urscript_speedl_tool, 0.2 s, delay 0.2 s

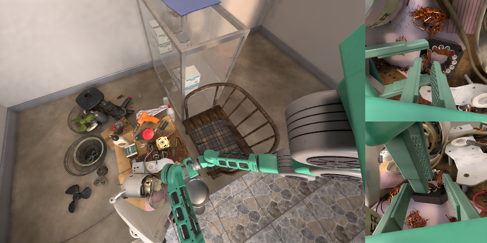R -48 822 13, -88 27 -39, -40 0 92, 59. L -47 820 13, -1 100 0, -100 -1 -5, 18. Base. Camera 857, 0 91 42, 100 0 0

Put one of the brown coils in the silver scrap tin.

speedl(in_tool([0.000, 0.000, 0.000, 0.00, 0.00, 0.00]), a=5) # right
rq_move(111) # right
speedl(in_tool([0.001, 0.001, 0.007, 0.17, 0.10, 0.02]), a=5) # left
rq_move(211) # left
set_base([0.000, 0.000, 0.00])
